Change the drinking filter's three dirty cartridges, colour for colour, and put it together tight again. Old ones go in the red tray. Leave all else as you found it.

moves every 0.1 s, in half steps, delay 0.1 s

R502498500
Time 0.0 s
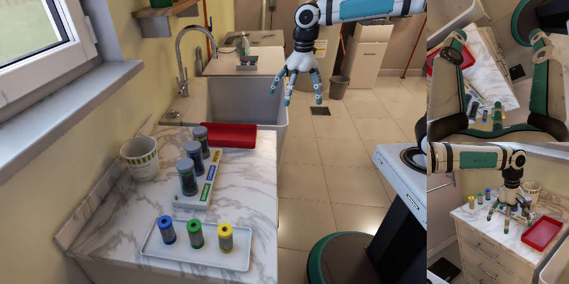C536 R571595450499600500497500400158t500410647i585472647m553573647r447573647l415472647e661526403

R502500492500504500500t500504500i496501500m498497500r502497500l504501500
R502500478500512500500t500507500i493502500m496494500r504494500l507502500
R504500456500524500500t500510500i491503500m494492500r506492500l509503500
R505500432498536500500t500510500i490503500m494492500r506492500l510503500
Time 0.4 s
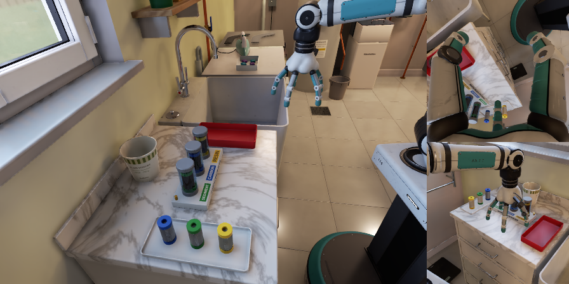C536 R571595447500600501491501400153t500416647i580474647m550568647r450568647l420474647e662526402

R505502416498544500500t500509500i490503500m494492500r506492500l510503500
R505502408500546500500t500506500i490504500m494491500r506491500l510504500
R505502406500548500500t500505500i490504500m494491500r506491500l510504500
R505502406498550500500t500505500i490504500m494491500r506491500l510504500
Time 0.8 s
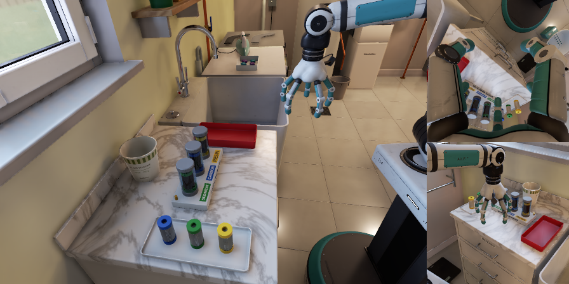C536 R572596428500600501458501409129t500426647i568478647m542558647r458558647l432478647e668526399

R505502406498552500500t500507500i490503500m494491500r507491500l510503500
R505502406498550500500t500507500i489503500m493491500r507491500l511503500
R505502410498548500500t500508500i491503500m494492500r506492500l509503500
R505504416498546500500t500508500i496501500m497497500r503497500l504501500
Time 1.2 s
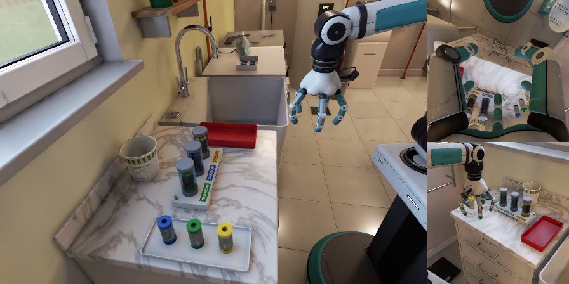C536 R572597406500600501427501431106t500434647i556482647m535547647r466547647l444482647e673526399

R503502432498538500500t500509500i497501500m498498500r502498500l503501500
R502500454498526500500t500498500m499499500r501498500
R502500476498514500500t500507499i484505497m490486497r510486497l516505497
Rt500502500i499500500m499499500r500499500l501500500
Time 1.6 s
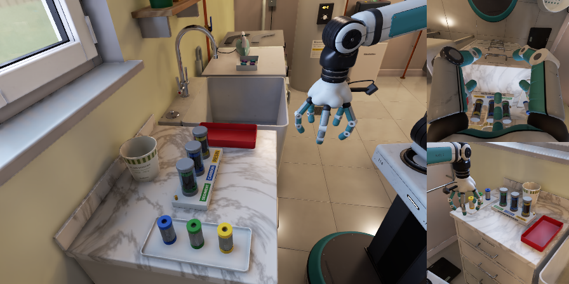C536 R573597393500600501412501452096t500440647i552483647m532544647r468544647l448483647e674526400

Rt500504500
Rt500502500i507498501l493498501
Rr498503500
hold
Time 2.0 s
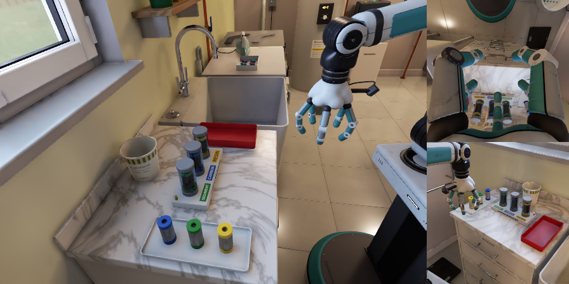C536 R573597392500600500412500452091t500445647i551484647m531543647r468543647l449484647e674526400

hold
R502498504
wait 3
R500494502
R500486502e500488500
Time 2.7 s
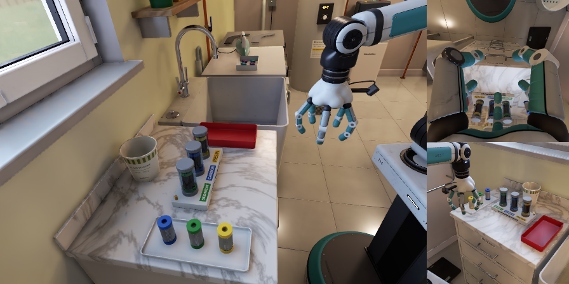C536 R573597392500600500412500452092t500446647i551483647m531543647r468543647l449483647e674526400

R502474502e500472500
R502462502e500460500
R502452502e500458500
R502448502e502458500
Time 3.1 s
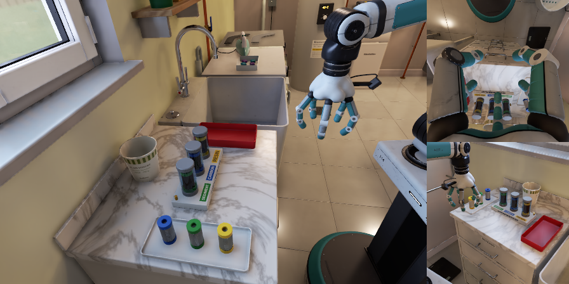C536 R573592392500600500412500452092t500446647i551483647m531543647r468543647l449483647e674521400

R502450502e500458500
R502456502e500458500
R500460504e500458500
R500460504e500458500
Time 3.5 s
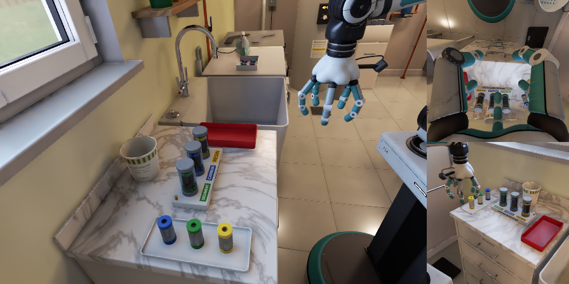C536 R573581392500600500412500452092t500446647i551483647m531543647r468543647l449483647e674512400

R502456502e500458500
R502456502e500458500
R502458502e500458500
R500458502e500458500
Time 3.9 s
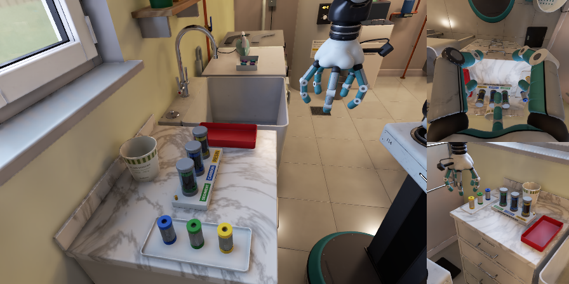C536 R573571392500600500412500452092t500446647i551483647m531543647r468543647l449483647e674502400

R500456502e500458500
R502456502e500458500
R502460502e500458500
R502468504e500458500
